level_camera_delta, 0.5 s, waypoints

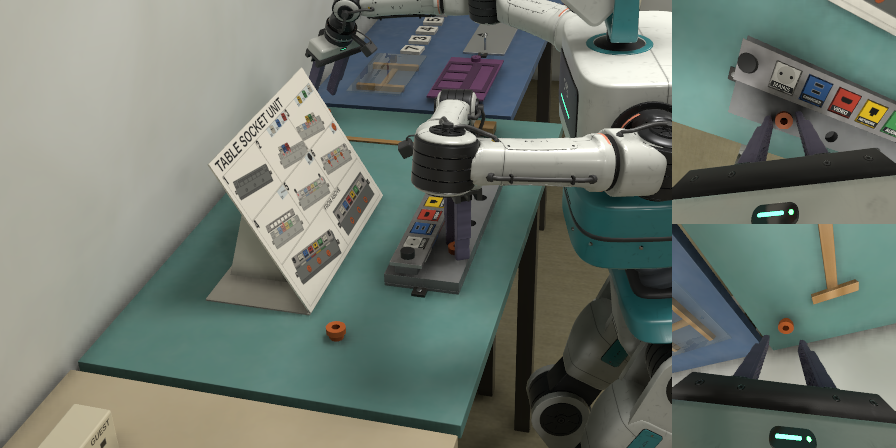R -92 899 2200, -29 90 33, -75 0 -66, 54. L 152 928 1537, 0 100 0, -20 0 98, 43. Base. Camera 965, -3 49 87, 100 7 0

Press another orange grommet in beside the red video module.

R500500500 L499480499500499500500 B500500500
